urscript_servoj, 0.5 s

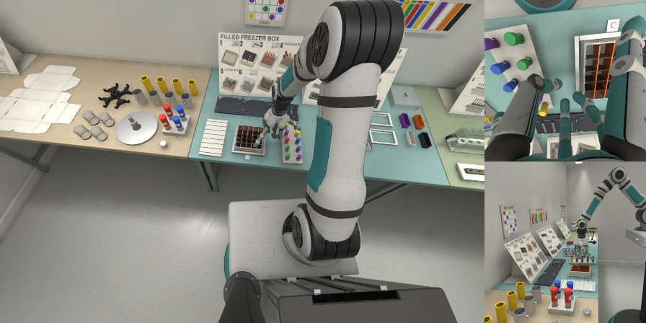R joints -1 33 115 1 31 -20, 535 15 94, 1 1 -100, 93 36 1, 27, tips 0 -21 147, 110 -36 132, 13 18 146, -13 17 147, -113 -36 129. Torso joints 779. Base. Camera 6 184 855, 45 -2 -89, -5 -100 0
servoj([-0.0260, 0.5784, 2.0125, 0.0139, 0.5376, -0.3565])
rq_move(211)
set_thumb([0.000, -0.021, 0.147])
set_index([0.110, -0.036, 0.132])
set_middle([0.013, 0.018, 0.146])
set_ring([-0.013, 0.017, 0.147])
set_little([-0.113, -0.036, 0.129])
set_torso([0.779])
set_base([0.000, 0.000, 0.0000])

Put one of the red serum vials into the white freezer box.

servoj([0.1285, 0.6015, 2.0265, 0.0071, 0.5082, 0.0185])
set_thumb([0.000, -0.022, 0.147])
set_index([0.113, -0.037, 0.129])
set_middle([0.012, 0.017, 0.147])
set_base([0.000, 0.000, -0.0001])
